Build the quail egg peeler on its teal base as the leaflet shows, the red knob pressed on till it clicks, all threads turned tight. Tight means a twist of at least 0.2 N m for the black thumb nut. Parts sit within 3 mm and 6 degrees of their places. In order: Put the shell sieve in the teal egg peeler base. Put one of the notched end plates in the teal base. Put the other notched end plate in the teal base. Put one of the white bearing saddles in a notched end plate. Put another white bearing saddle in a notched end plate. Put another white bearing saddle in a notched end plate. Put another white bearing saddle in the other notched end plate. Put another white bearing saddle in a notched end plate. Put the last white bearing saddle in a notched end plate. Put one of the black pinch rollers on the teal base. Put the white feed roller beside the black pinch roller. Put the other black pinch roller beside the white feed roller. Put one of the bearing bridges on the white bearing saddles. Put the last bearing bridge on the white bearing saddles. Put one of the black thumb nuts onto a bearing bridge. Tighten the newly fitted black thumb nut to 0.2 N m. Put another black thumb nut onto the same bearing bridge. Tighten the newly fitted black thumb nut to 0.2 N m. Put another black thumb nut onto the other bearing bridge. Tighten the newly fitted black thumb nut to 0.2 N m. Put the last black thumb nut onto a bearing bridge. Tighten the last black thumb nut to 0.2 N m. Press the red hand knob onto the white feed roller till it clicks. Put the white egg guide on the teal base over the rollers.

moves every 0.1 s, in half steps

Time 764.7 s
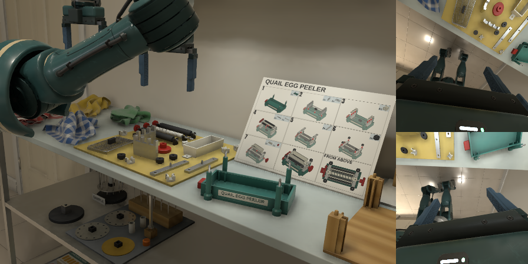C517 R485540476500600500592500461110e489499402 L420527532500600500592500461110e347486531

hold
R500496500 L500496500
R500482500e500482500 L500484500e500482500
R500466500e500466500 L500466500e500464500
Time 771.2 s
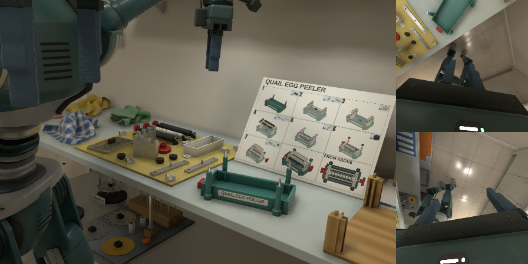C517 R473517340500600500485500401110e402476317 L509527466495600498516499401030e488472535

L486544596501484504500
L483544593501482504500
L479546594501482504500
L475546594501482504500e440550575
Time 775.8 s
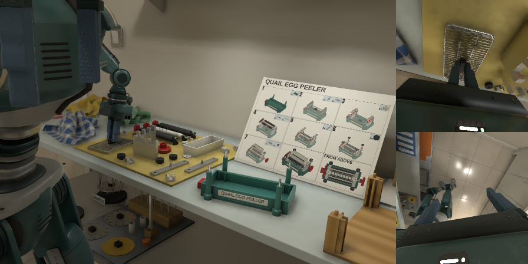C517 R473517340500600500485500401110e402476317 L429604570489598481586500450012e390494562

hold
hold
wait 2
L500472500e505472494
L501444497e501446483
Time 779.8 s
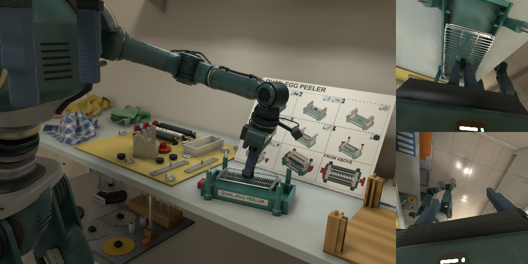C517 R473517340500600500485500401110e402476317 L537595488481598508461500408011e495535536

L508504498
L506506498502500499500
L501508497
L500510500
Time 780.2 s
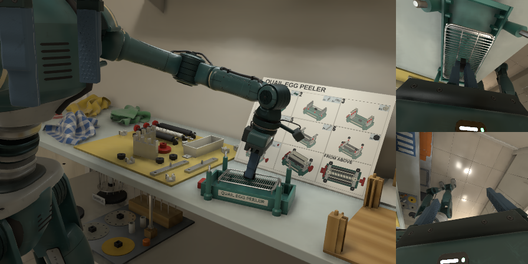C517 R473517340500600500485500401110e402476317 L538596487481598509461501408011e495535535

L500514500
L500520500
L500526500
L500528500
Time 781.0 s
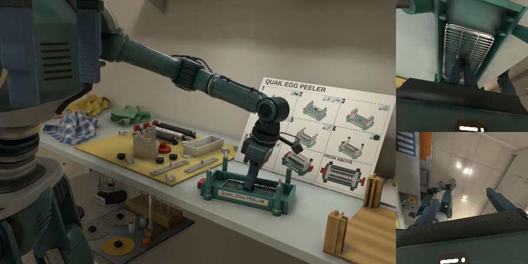C517 R473517340500600500485500401110e402476317 L538604487481598509461501408011e495538533

L498502501500500500513
hold
hold
hold
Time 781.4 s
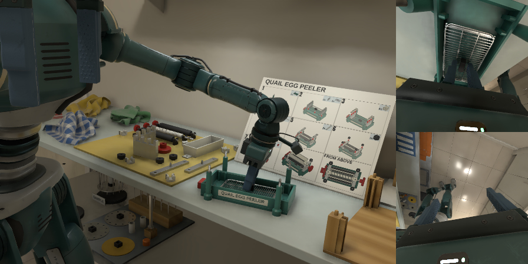C517 R473517340500600500485500401110e402476317 L538604488481598509461501408024e495539533

hold
hold
L500474500500500500506
L497446505e503472516
L487428527499502498500
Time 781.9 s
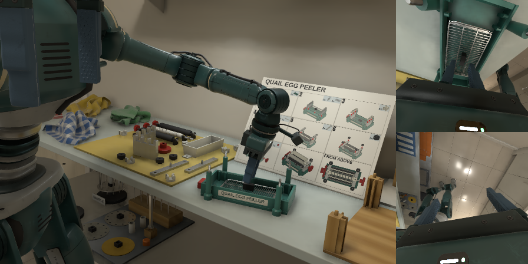C517 R473517340500600500485500401110e402476317 L538597489481598509461501408030e495536535

L474426552499504496500
L464434572497504497500
L456446583497504497500
L451454586497504497500
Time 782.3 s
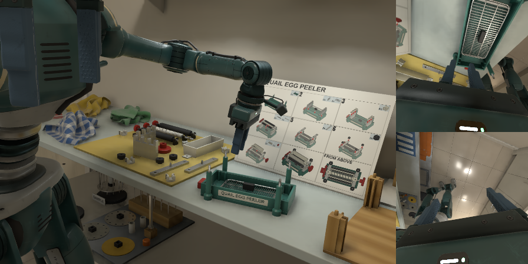C517 R473517340500600500485500401110e402476317 L529583504485599507458500409030e486529550

L445456586496504495500
L441462585498506494500
L434470583499506496500
L427478577497506497500
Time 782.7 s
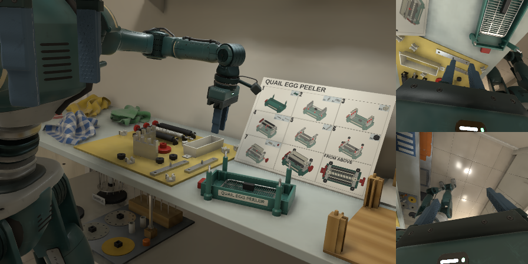C517 R473517340500600500485500401110e402476317 L515576522489599506454500411030e467521566

L422484574496506495500
L414494568496506495500
L408502562496506495500
L407512552496504495500
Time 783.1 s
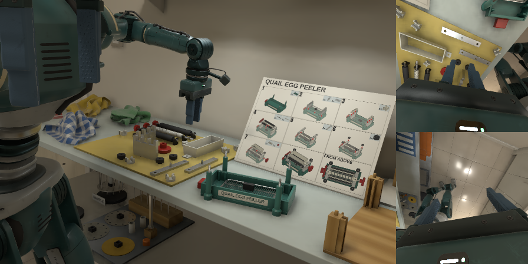C517 R472517340500600500485500401110e402476317 L496575536494600503451500413030e441509575

L405518546497504497500e382444503
L402526541497506497500
L402532535496506495500
L401536531497504497500
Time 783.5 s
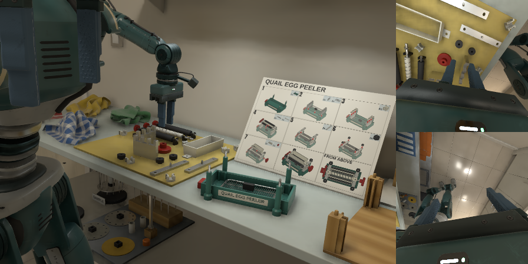C517 R473517340500600500485500401110e402476317 L475581545498600501447500415030e417496573

L408534526497504497500e418456467
L434532518499504496500e446474475
L463528509499502498500
L485516505
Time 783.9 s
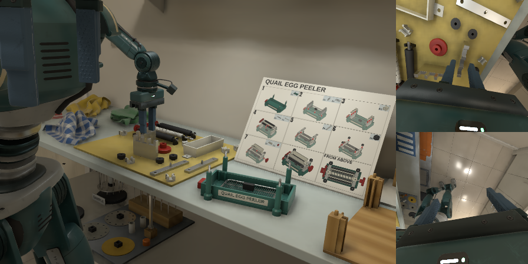C517 R472517340500600500485500401110e402476317 L463588548500600500446500416030e405490568

hold
L498500501
hold
L500500500
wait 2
L497516499
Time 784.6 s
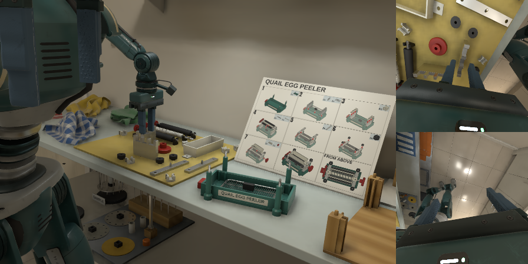C517 R473517340500600500485500401110e402476317 L462588548500600500446500416030e405490568

L494534500
L494542502501500502500
L496540501
L497534499
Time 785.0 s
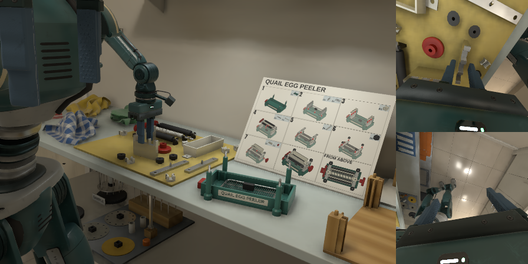C517 R473517340500600500485500401110e402476317 L461597548499600500446499416030e410492570

L500526500
L500514500
hold
hold
hold
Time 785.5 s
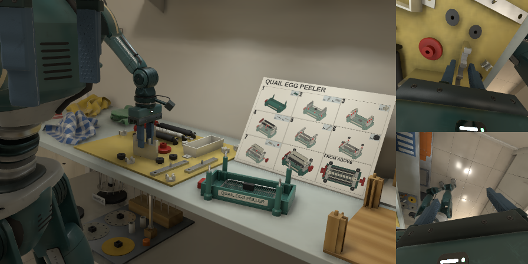C517 R473517340500600500485500401110e402476317 L461600548499600500446499416030e412493572

L500500500500502500470
hold
hold
hold
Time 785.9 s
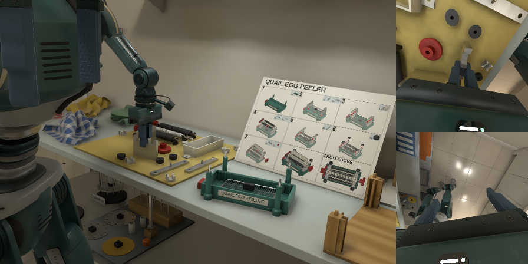C517 R473517340500600500485500401110e402476317 L461600548499600500445499416012e412493572

hold
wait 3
L504476501500502500500e481496493
L513454502500510500500
L540452508500536500500
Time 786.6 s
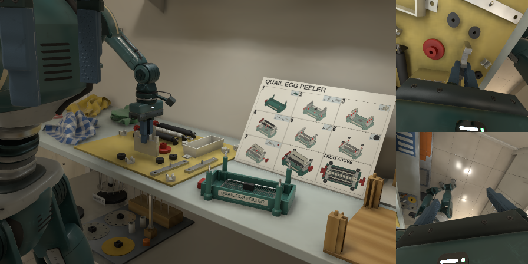C517 R473517340500600500485500401110e402476317 L463595548499600500442499418012e409492570

L568462510500560500500
L584470493500572500500
L580472467500574500500e558538520
L572470442499568498500
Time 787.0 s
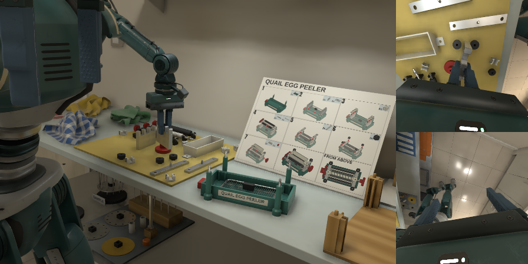C517 R473517340500600500485500401110e402476317 L478588546499600500410499456012e419497574

L567470425499560498500
L566472415500552500500
L564470415500544500500
L563470418499538498500
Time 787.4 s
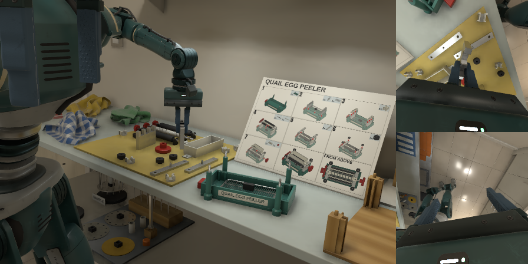C517 R473517340500600500485500401110e402476317 L493581529499600500400499495012e438507575

L562470416499536498500
L564470415500532500500
L564470415500530500500
L562472416498530501500e600532457
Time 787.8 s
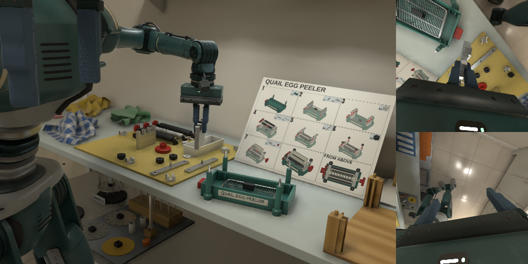C517 R473517340500600500485500401110e402476317 L506575511499600501402499520012e461518570

L559480419497528499500e593524448
L549508435499522498500e574524450
L534540454500516500500e549524462
L518560476500510500500
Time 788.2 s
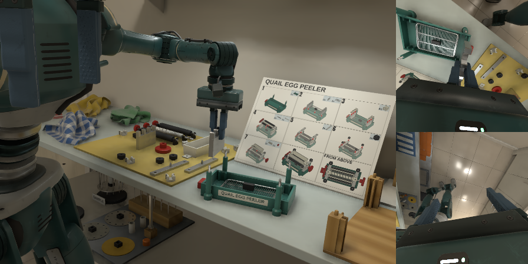C517 R473517340500600500485500401110e402476317 L517576497499600500407499537012e477524560

L506564492
L500554500499500498500
L498540501
L498522501
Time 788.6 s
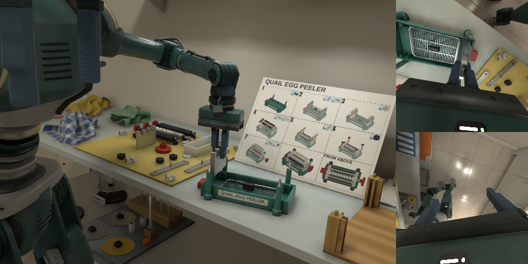C517 R473517340500600500485500401110e402476317 L518588496500600500408500538012e477528558

hold
hold
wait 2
L499504503
L499510504502500499500
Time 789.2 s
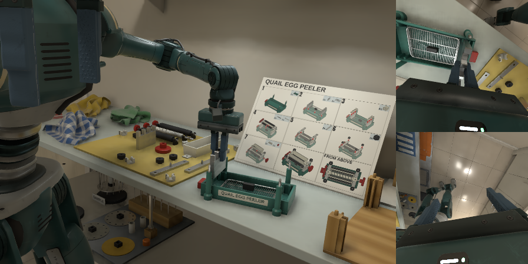C517 R473517340500600500485500401110e402476317 L518589496500600500408500538012e477528558

L499512503
L498510501
L498512501
L500514500
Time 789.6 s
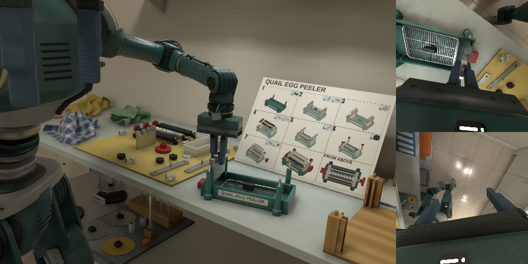C517 R473517340500600500485500401110e402476317 L517592496500600501408499538012e477529558

L500520500
L500524500
L500528500
L500526500
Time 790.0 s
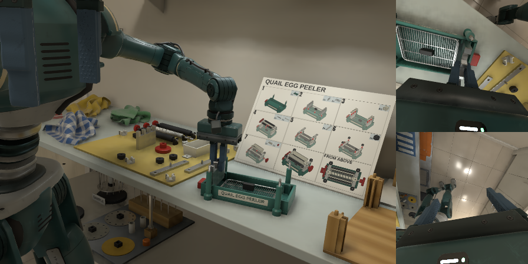C517 R473517340500600500485500401110e402476317 L518597496500600501408500538012e477531558

L500516500
hold
hold
L500500500500500500512
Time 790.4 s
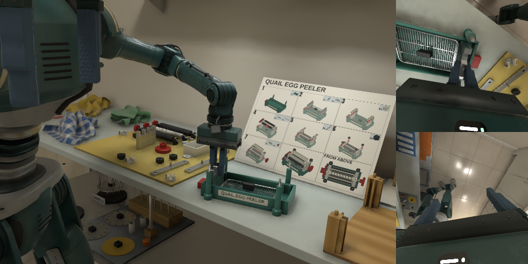C517 R473517340500600500485500401110e402476317 L518600496500600501408499538012e477532557

hold
hold
hold
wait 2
L500476500500500500506
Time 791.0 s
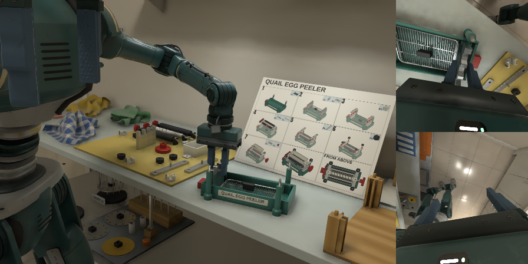C517 R473517340500600500485500401110e402476317 L518600496500600501408499538024e477532557

L499448503
L492426515
L480422531500504500500
L465448557500508500500
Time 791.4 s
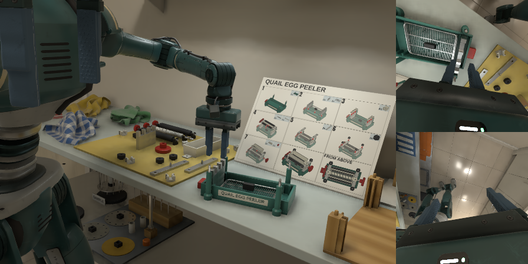C517 R473517340500600500485500401110e402476317 L516586500500600501408500539030e474526561

L451484578501510502500
L446504590499510503500
L447508592499510503500
L447506594500508500500
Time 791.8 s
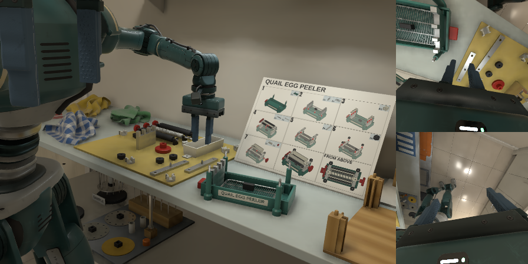C517 R473517340500600500485500401110e402476317 L505584518499600500411499546030e455517572

L447502592500506500500
L444498591
L442496589501502502500
L436498585e407446497
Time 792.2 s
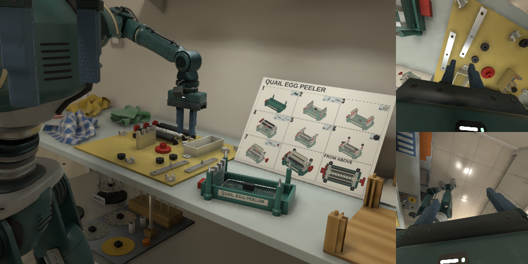C517 R473517340500600500485500401110e402476317 L493584538499600500413500549030e433504575

L431502582500502500500e407454489
L431504580
L428504579
L426504577
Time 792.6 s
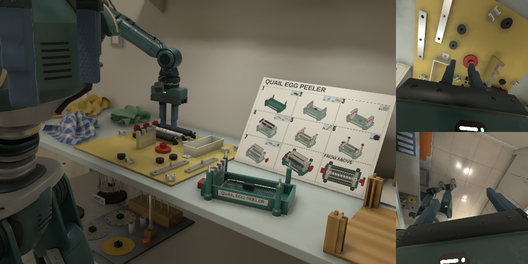C517 R472517340500600500485500401110e402476317 L477585555500600499413500549030e414493572

L426504577
L429504576503502501500e441476472
L433506569e451486476
L453512550
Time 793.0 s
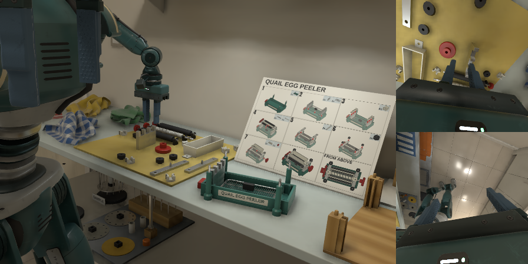C517 R472517340500600500485500401110e402476317 L462586571500600500413500550030e401487566

L473514529
L489510512
hold
hold
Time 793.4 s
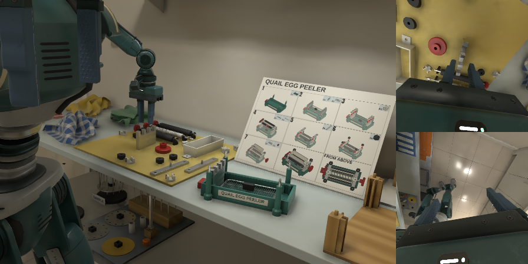C517 R473517340500600500485500401110e402476317 L458588574499600500413499550030e400487565

hold
hold
L502518499
L502536499
L500542500
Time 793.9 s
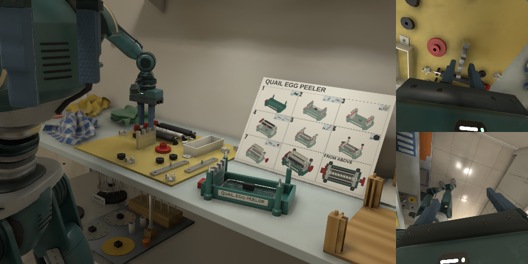C517 R472517340500600500485500401110e402476317 L458592574499600500414499550030e402488567

L500538500
L500534500499500498500
L500526500
L500514500
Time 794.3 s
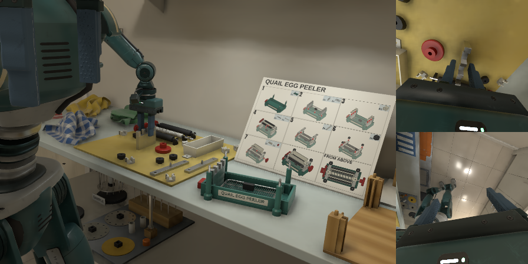C517 R473517340500600500485500401110e402476317 L458599574500600500413500550030e406491569

hold
hold
L499500498500500500470
hold
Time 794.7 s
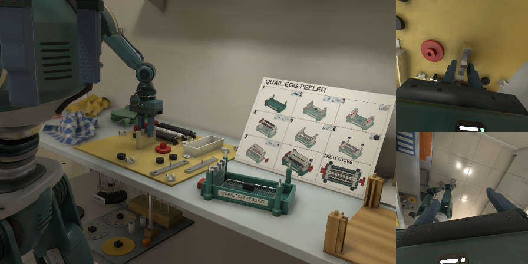C517 R473517340500600500485500401110e402476317 L458600574500600500413500550022e406491569

L500500500
hold
hold
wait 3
L503476497e483498493
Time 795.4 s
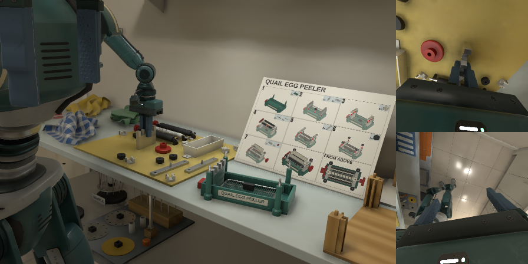C517 R473517340500600500485500401110e402476317 L458600574500600500413500550012e406491569

L511454488
L532452463500498500500
L555462435
L568470420500498500500
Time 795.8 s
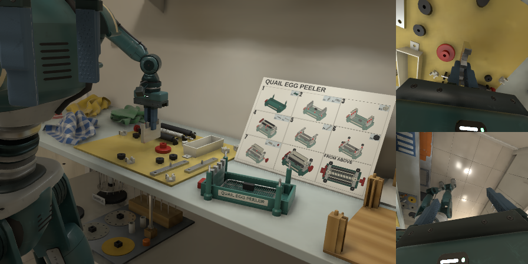C517 R472517340500600500485500401110e402476317 L465590566500600500413500549012e406490569

L569474418500496500500
L569474418
L568474416500498500500e563542522
L568474416500496500500
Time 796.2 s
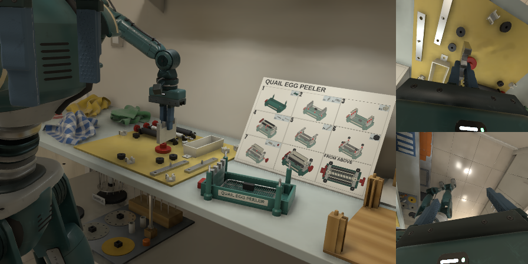C517 R472517340500600500485500401110e402476317 L478585551499600501412499548012e418496573

L568474416
L566474415497498499500
L563476413497498499500
L563476412
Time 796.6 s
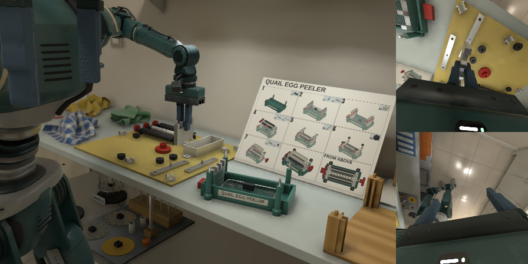C517 R473517340500600500485500401110e402476317 L494579530500600500411500546012e437507576

L561476414500498500500
L566478415500496500500
L571482419e611538459
L579486425500498500500e606534450
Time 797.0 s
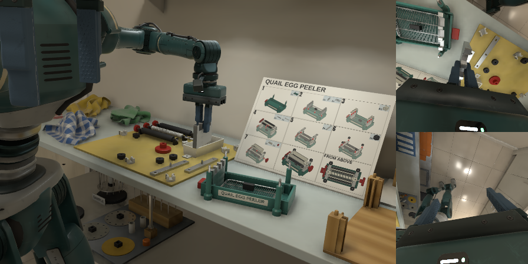C517 R473517340500600500485500401110e402476317 L509575512499600500410499544012e461518569

L583490430500498500500e599530442
L584496434500496500500e591526436
L589496437499496498500
L592498440
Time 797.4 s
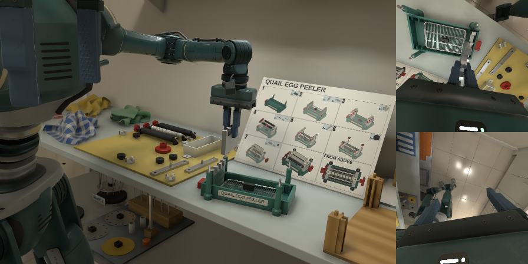C517 R473517340500600500485500401110e402476317 L527573498499600501409498542012e482524556

L594498444499498498500
L594498446499496498500
L590502447499496498500
L585516451
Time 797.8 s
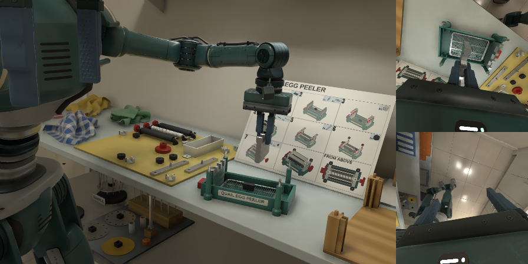C517 R473517340500600500485500401110e402476317 L548573486499600500408499540012e496526538

L571534459502498499500
L547552475
L524562490
L508558500e498518492
